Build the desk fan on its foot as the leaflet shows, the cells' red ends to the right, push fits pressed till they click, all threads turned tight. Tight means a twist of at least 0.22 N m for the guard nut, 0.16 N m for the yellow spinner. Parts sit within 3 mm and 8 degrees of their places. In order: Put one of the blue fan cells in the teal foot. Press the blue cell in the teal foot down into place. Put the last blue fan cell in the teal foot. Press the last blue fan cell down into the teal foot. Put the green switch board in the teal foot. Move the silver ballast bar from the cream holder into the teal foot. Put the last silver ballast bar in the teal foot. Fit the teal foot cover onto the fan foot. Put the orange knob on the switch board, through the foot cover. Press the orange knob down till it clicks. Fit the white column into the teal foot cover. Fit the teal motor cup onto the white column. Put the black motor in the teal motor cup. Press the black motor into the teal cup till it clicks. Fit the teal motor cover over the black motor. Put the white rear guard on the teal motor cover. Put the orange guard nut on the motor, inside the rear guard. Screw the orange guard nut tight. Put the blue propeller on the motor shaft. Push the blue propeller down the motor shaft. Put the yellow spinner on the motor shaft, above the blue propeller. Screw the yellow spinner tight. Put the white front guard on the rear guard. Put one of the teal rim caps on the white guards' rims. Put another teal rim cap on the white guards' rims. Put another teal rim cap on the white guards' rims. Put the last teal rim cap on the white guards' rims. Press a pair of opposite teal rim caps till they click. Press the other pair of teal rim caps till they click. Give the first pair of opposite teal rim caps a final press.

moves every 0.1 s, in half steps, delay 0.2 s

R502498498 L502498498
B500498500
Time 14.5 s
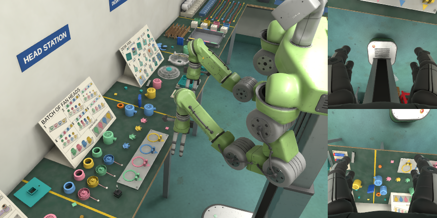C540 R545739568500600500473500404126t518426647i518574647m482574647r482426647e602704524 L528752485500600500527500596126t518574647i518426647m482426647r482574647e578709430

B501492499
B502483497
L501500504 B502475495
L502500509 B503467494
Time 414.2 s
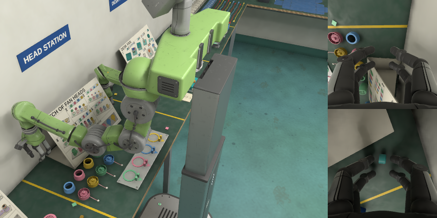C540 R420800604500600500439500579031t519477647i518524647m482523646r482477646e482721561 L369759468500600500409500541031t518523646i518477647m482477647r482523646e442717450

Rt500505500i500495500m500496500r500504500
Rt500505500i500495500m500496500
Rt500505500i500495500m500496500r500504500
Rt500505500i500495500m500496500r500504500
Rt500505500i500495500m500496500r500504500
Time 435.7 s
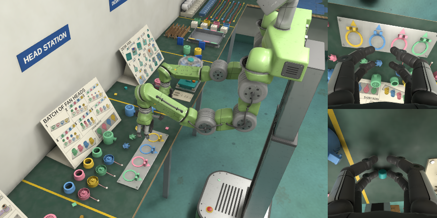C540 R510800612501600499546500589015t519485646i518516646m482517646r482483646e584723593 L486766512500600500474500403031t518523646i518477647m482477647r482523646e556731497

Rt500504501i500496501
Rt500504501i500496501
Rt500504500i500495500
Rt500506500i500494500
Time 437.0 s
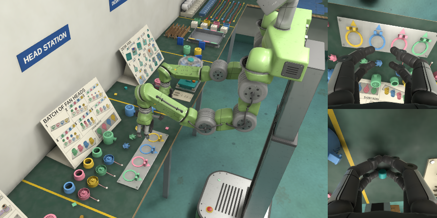C540 R510800612501600499546500589000t519494647i518507647m482516646r482484646e584723593 L486766512500600500474500403031t518523646i518477647m482477647r482523646e556731497

R502486498
R504470499500498500500
R504458499502494502500
R504456499502492502500
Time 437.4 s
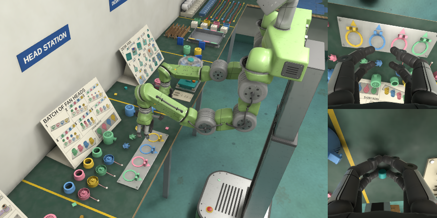C540 R510799612501600499546500589000t519494647i518507647m482516646r482484646e584723593 L486766512500600500474500403031t518523646i518477647m482477647r482523646e556731497

R509468496502492502500i500496498
R513484495500494500500
R511494496
hold
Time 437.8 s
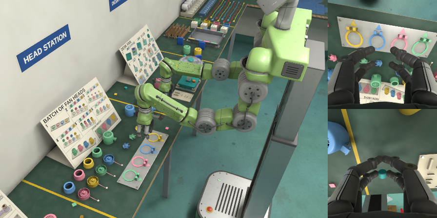C540 R511791612499600501542500591000t519494647i518507647m482516646r482484646e587721592 L486766512500600500474500403031t518523646i518477647m482477647r482523646e556731497

hold
Ri500496498
R504500499501500504500t500502499
R506500499509500518500
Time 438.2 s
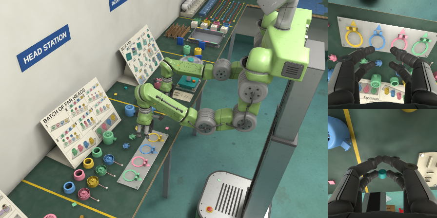C540 R512790611500600500541500591000t519494646i518507646m482516646r482484646e587721592 L486766512500600500474500403031t518523646i518477647m482477647r482523646e556731497

R509500498516500534500
R511500494518500542500
R511500494520500545500
R509502498520500545500
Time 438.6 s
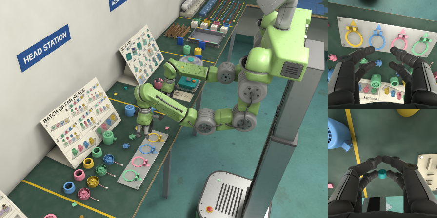C540 R513791611487599506541500591000t519494646i518507646m482516646r482484646e597726589 L485766512500600500474500404031t518523646i518477647m482477647r482523646e556731497

R509504498518500544500
R509506496518500542500
R509506496520500543500
R511508496520500545500
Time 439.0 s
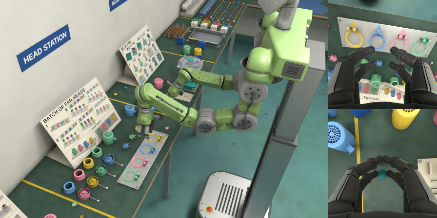C540 R514791611456587520541500591000t519494646i518507646m482516646r482484646e617735584 L486766512500600500474500403031t518523646i518477647m482477647r482523646e556731497

R513510496520500545500
R511510498520500545500
R511510498520500545500
R511510496520500543500
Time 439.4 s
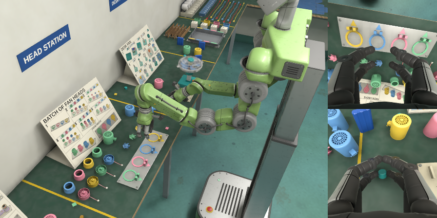C540 R515791610431565531541500591000t519494646i518507646m482516646r482484646e634741580 L486766512500600500474500403031t518523646i518477647m482477647r482523646e556731497

R509512494518498542500
R505514495515498536500
R505518497514500529500
R505518497513500527500
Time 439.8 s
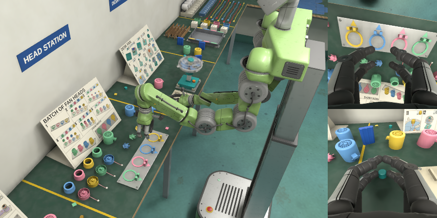C540 R517793610415535538541500591000t519494646i518507646m482516646r482484646e644750580 L486766512500600500474500403031t518523646i518477647m482477647r482523646e556731497

R503510496506498520500
hold
hold
hold
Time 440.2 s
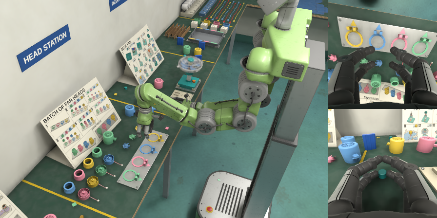C540 R517796609409516540540500592000t519494646i518507646m482516646r482484646e645757580 L486766512500600500474500403031t518523646i518477647m482477647r482523646e556731497

R502502500
R502504500i500497499
R502506500
R502506500m500497499
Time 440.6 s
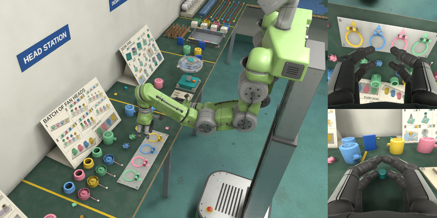C540 R517796609409515539540500592000t519494646i518507646m482516646r482484646e645757580 L486766512500600500474500403031t518523646i518477647m482477647r482523646e556731497

Rt500496499i500502499m500500499r500501499
Rt500487500i500512500m500505500r500495500
Rt500481500i500518500m500509500r500492500
Ri500517501m500508501r500492501
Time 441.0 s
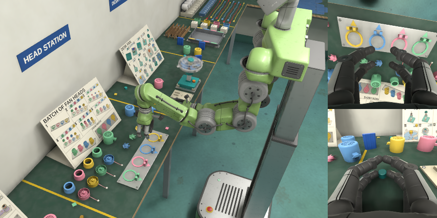C540 R517797609409515540540500592000t519493646i518507646m482516646r482483646e645757580 L486766512500600500474500403031t518523646i518477647m482477647r482523646e556731497

Rr500495500
Ri500504500
Rr500499500
Ri500499500
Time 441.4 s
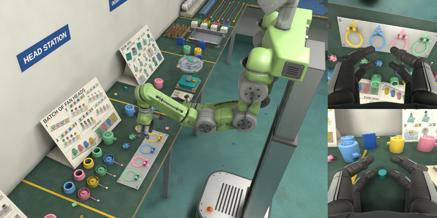C540 R517797609409515540540500592032t519476646i518524647m482524646r482476647e645757580 L486766512500600500474500403031t518523646i518477647m482477647r482523646e556731497

Rt500501500
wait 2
R524490491
R544482482500502498500
R540480486495502487500
R522480492490500478500
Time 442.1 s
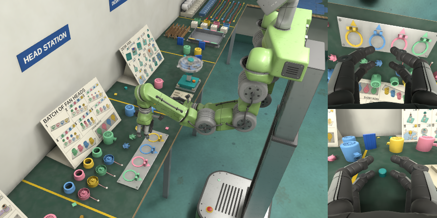C540 R520796608410515540540500592033t519475646i518525647m482525647r482475647e647756580 L485766512500600500474500403031t518523646i518477647m482477647r482523646e556731497

R509480496487500471500
R498484500486500467500
R491486502483500462500
R487484504482500460500
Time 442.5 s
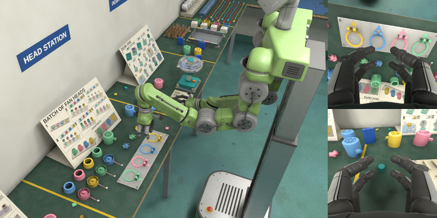C540 R525792606414534539541500591033t519475646i518525647m482525647r482475647e653752580 L486766512500600500474500403031t518523646i518477647m482477647r482523646e556731497

R487484504482498458500
R487484504480498455500
R485486503480498455500
R482490507480498455500
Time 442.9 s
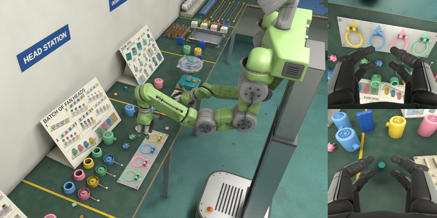C540 R522790607427560533541500591033t519475646i518525647m482525647r482475647e645745580 L486766512500600500474500403031t518523646i518477647m482477647r482523646e556731497

R482494509480500455500
R480496508480500455500
R478498510482500456500
R478500510482500456500
